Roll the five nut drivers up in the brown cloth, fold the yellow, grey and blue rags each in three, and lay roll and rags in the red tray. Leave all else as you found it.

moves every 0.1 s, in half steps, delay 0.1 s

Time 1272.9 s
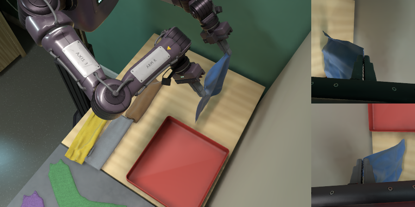C561 R549718381560570462441571538002e473656340 L578715428559571462560430462002e486701512

R492498490 L494498488 B500502504
R494498496
L496498498
hold
hold
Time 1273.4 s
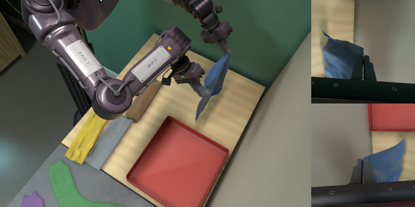C561 R549718381560571462441571538002e474656341 L578715428559571462560430462002e487701513

hold
hold
hold
hold
hold
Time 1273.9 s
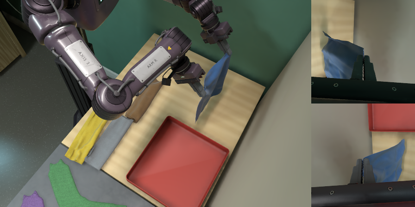C561 R549718381560571462441571538002e474656341 L578715428559571462560430462002e487701513

hold
hold
R496500502500500502500 L498502500500500502500
R496504502502500504500 L498504502502500502500
R498506500504500504500 L498508502504500504500
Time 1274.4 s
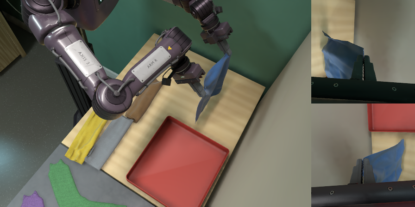C561 R549718381559571463440570538002e474656341 L578716428559572462560430462002e487701512

R498508500504500506500 L500510504504500506500
R496510500504500508500 L500512502504500508500
R496512500506500508500 L500514504506500508500
R498514500506500508500 L500514504506500508500
R498512500506500508500 L500514504504500508500
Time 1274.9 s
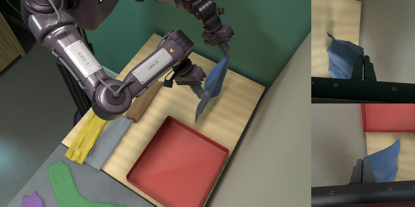C561 R549722381554577466436564541002e474656340 L579719428554577466565436458002e487702507

R496512502506500508500 L500512504504498508500
R496510500504500508500 L498512504504500508500
R498508500502500506500 L498508504504500506500
R498504502502500504500 L498504502
L500502502502500502500
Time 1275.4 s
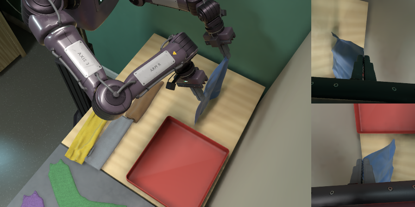C561 R549725381549581469431558544002e474656341 L579722429549581469569442457002e486702501

hold
hold
hold
hold
hold
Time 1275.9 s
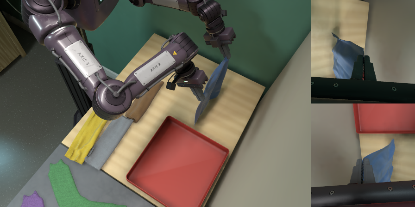C561 R549725381549582469431558544002e474656341 L580723429548582469569443456002e487702501

hold
R498500502 L498500502
hold
R498498502
R498498502 L498498502
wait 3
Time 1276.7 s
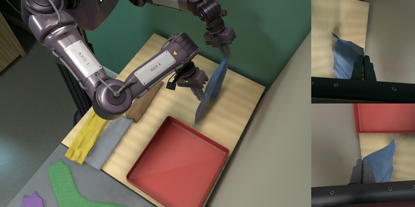C561 R549725381549582469431558544002e474656341 L580723429548582469569443456002e487702501

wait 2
R496502502 L496504500
R494508502 L494510502
R490514504 L490516506500500498500
R486516506500498502500 L488518508
R482518508 L484520508
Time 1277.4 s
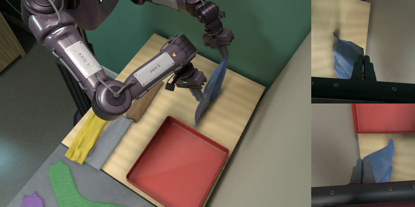C561 R548728382548582469431557544002e473657341 L579726430549582469569442456002e486702503

R480518510 L482520512
R478516514502500502500 L478518512502500502500
R476516516 L476516514
R474514516 L474514516
R474512516500500502500 L474512516500500502500
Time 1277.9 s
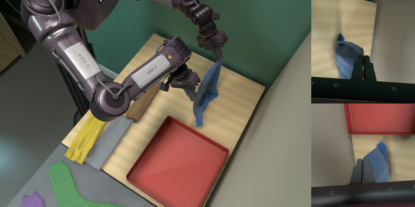C561 R543733385547583470430556544002e472660341 L573731433548582470569443456002e483702510

R474510516502500502500 L474510518502498502500
R474510516502500502500e502504504 L474510516502498502500
R472508516 L472510516502500502500
R472506518500500502500 L472508516
R472508518502500504500 L474508518502500502500
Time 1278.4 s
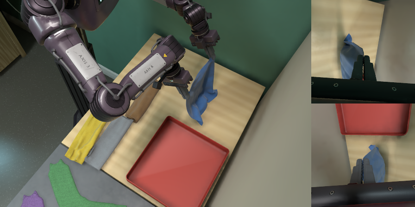C561 R536736389546584471429555545002e471662342 L566734437547584471571445455002e478702515

R474508518 L474508516502500504500
R474510516502500502500 L474510514502500504500
R476512514502500504500 L476512514502500504500
R478514512502500506500 L478514514502500504500
R478516514502500506500 L478518514504500504500
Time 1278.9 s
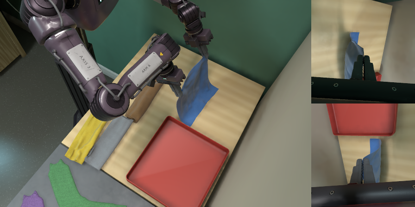C561 R529739393543586473427551546002e471666344 L560737442544585472572448454002e473701519

R478520514504500504500 L478520512504500504500
R478520512504500504500 L478520514504500506500
R480520510504500504500 L480520512502500506500
R482518510502500504500 L484520510502500504500
R486514508502500504500 L486516506502500504500
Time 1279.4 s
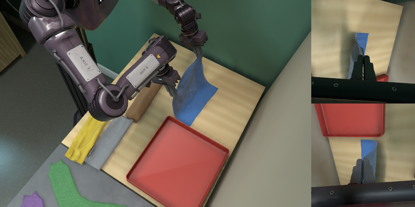C561 R524745397540588475425547547002e469668345 L555743445540588475575453453002e470700521

R490510506 L490512504502500502500
R494506502
L498500502
hold
hold
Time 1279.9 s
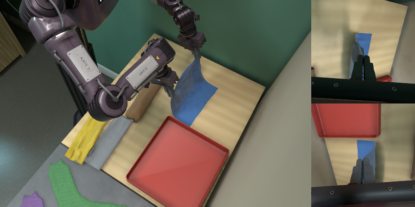C561 R523747397538589476424545547002e469669345 L554745446539589476575454453002e469699523

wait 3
R494500504 L494500502
R490502506502500502500 L488504506502500502500
R484506510502500504500 L482506510502500504500
R482508512502500504500 L478508514502500504500
R480510512502500504500 L474512514504500504500
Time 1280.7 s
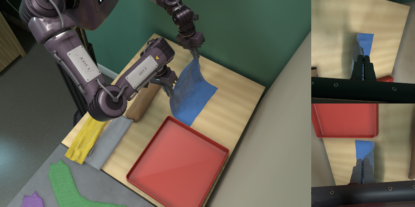C561 R521748399537590477424544548002e469670346 L552746447538590476576456452002e468699523

R478512512504500504500 L474514514504500504500e482496502
R478514514504500504500 L474514516504500506500e478496498
R478514514504502504500 L474514514502500506500e484496502
R478514514504502504500 L476516514504500504500e490498506
R480514512504500506500 L476516516504500504500e490498504
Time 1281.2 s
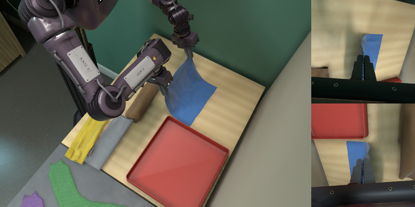C561 R516752402533592479423539550002e467672347 L545750451533592479578460451002e463697525

R480516512504500506500 L476516514504500506500e488500498
R480518512504500508500 L478518512504500508500e488500492
R480520512504500508500 L478520512506500510500
R482520510506500508500 L478520514506500508500
R482520510506500508500 L478520512506500508500
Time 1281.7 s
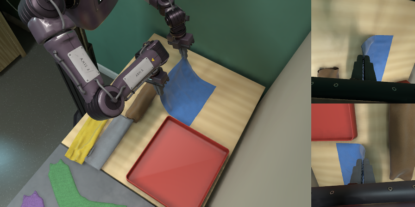C561 R511757405527595482420533551002e466674348 L540755454527595483580468449002e460697525

R482516510506500506500 L482518510504500508500
R486514508504500504500 L486514508
R490510504502500504500 L488510506502500504500
L494504504502500502500
hold
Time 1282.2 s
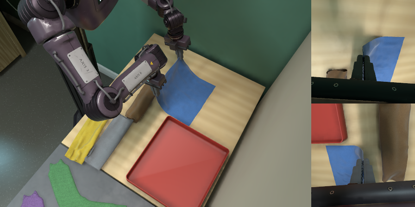C561 R507761407522597486419526552002e465676348 L535760457522597486582474449002e457697524

hold
hold
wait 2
R498504500 L500502498502500500500
R498508500502500502500 L502508498502500502500
R498514500504498504500e506494498 L504514496502500504500
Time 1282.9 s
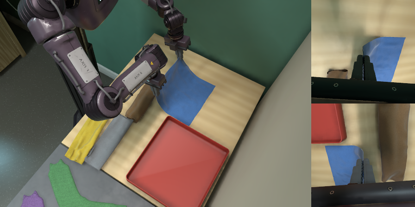C561 R507762407522597486419526552002e465676348 L536760457522597487582475448002e458697524

R502518498504498506500 L506516494504500506500
R502520496504500506500 L508516492504500506500
R502520496504500506500 L510518492504500506500
R502518494504500508500 L510518492506500506500
R504516496506500508500 L510516492506500508500
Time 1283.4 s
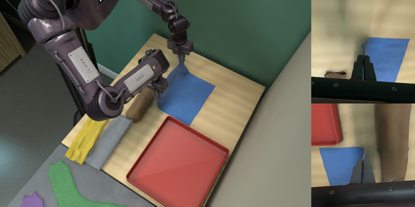C561 R508767407517598489417520552002e466675348 L538765455517598490583480448002e462700518

R506514496506500508500 L512514492504500508500
R506512494506500508500 L514512490504500508500
R508508494506500508500 L514510490506500508500
R512506492506500510500 L514508490506500510500
R512506490506500510500 L514508490506500510500
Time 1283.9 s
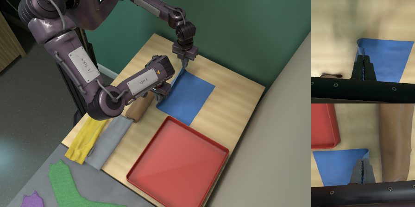C561 R510771405509599495416510553002e466675349 L542769453509599494584490447002e467703509

R512506492506500510500 L516508490508500510500
R514508492506500508500 L516508490508500508500
R514508492506500508500 L514510490506500508500
R512510492506500508500 L512512490504500508500
R510512492504500508500 L512512490504500506500
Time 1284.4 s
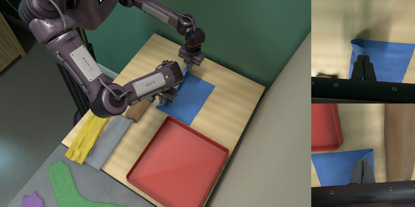C561 R514773403499600501416499554002e469675351 L547772450500600501584501446002e475704500

R510514492504500506500 L512514492504500506500
R510516492504500506500 L510516492504500506500
R510516492504500506500 L510518492504500508500
R508516492504500506500 L510518494504500508500
R508516494504500506500 L510518494504500506500
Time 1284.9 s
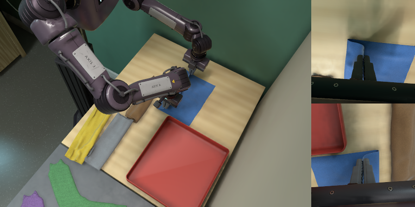C561 R518777401493600504416491553002e472675354 L550777447493600505584509447002e483703495

R506516496504500506500 L508518494504500504500
R504516496504500506500 L506516496504500504500
R504514496504500506500 L504516496504500506500
R502510498 L502512496
R502508498502500502500 L502508498502500502500
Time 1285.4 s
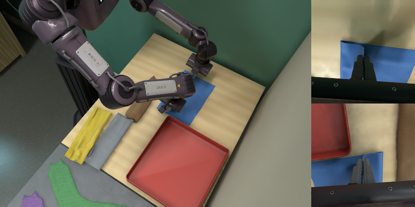C561 R520782399486599508417484553002e475676359 L553782446487599509583516447002e491702491

hold
hold
hold
hold
R500498500500500500510 L500500500500500500510
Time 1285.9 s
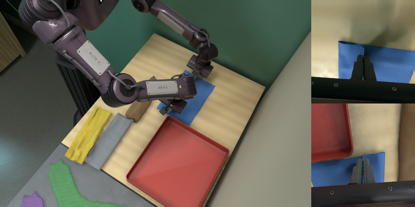C561 R521783399486599509417483553002e476677361 L554783446486599509583517447002e492701490

R502498498498500500500 L502500498
R504498496498500498500 L504498496498500498500
R504500496498500496518 L504498496496500496515
R504500496498500496500 L504500498
R504498496498500496508 L504500496498500496508
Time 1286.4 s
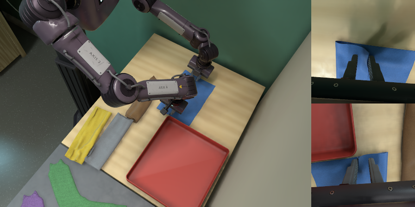C561 R522784398487599508416485553022e476676361 L555784445487599508583515447022e493701490

R506498494496500496500 L506498494498500496500
R506500496496500496503 L506500496498500496503
R504500498498500496500
R502498498 L502500500498500498500
L500498500
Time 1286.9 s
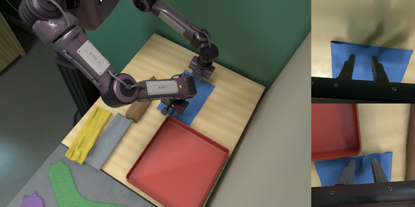C561 R524784397490599506416489553033e476676360 L557784444490599506584512447033e494701490

L498498500
hold
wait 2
R498500500498500498500 L498498500498500498500
R498504500496500494500 L500498500498500496500
R500506500496500492500 L500498500498500496500
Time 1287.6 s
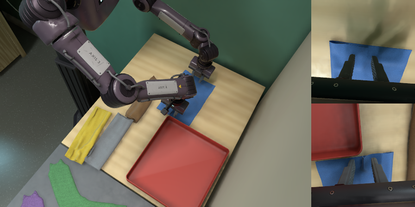C561 R524784397492600505416491553033e476676360 L557784443491600505584510447033e493701491

R502508498494500492500 L504496498496500494500
R506506496494500490500 L506498498496500492500
R506504494494500490500 L508498498496500492500
R508502492 L508498496
R512502492498500496500 L510500494498500498500
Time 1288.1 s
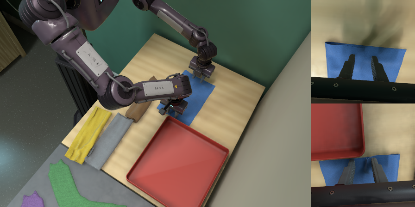C561 R526786396500600500416500554033e474677359 L559784443497600502584503446033e492701493

R516500492 L514500492498500498500
R516500488 L518498492498500496500
R518498488 L518500492
R518498486500500498497 L518500494498500498497
R520498488500500498497 L520498490498500498497
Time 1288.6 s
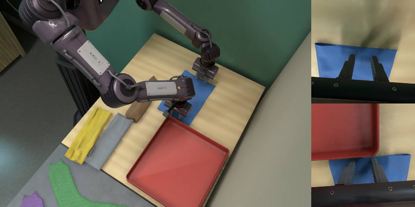C561 R531786393501600499416501554033e476676360 L564784441499600501584501446033e496700492

R522496486 L522500490
R524496484498502500500 L526500488498500498500
R524496482 L528502488
R524496486500502500500 L524502488500500498500
R520496486 L522500490
